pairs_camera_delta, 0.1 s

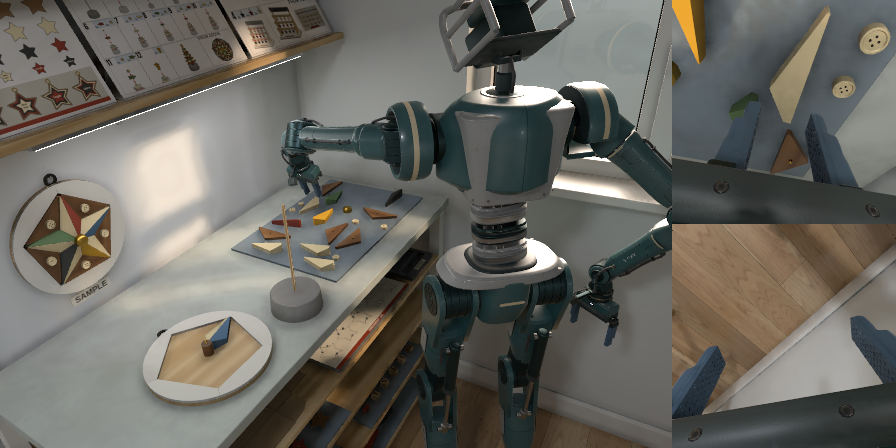R 757 314 1534, 6 87 48, -44 -41 80, 110. L -82 -113 1822, 27 66 70, -83 -20 51, 40. Base. Camera 1700, -8 -87 -48

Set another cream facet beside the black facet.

R: position x=+0 y=+0 z=+0 | L: position x=+5 y=+2 z=+9 rotation rx=+0.4 ry=+0.3 rz=-0.2 | base forward=+0 left=+0 turn_left=+0.0
